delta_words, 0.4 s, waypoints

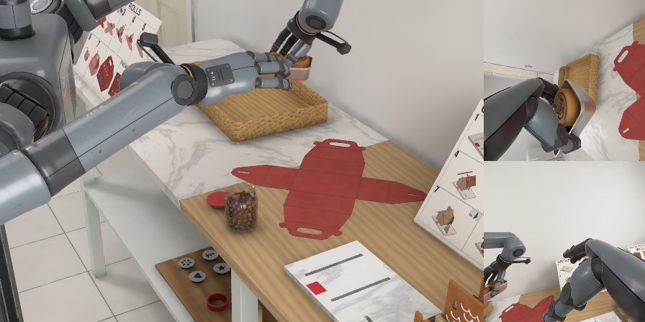R 7 480 1151, 30 56 77, 91 -40 -7, 96, tips 17 -13 122, 29 106 123, 6 107 125, -18 107 121. L 88 610 1547, -53 84 13, -20 2 -98, 64, tips 18 -6 124, 27 -86 125, 6 -88 124, -16 -85 121. Base. Camera 902, 0 48 87, 100 1 0

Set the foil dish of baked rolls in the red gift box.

R left 1 near 1 tipaway 0 L up 1 cw 1 close 15t499488500i499506500m500503500r500501500 B584497462
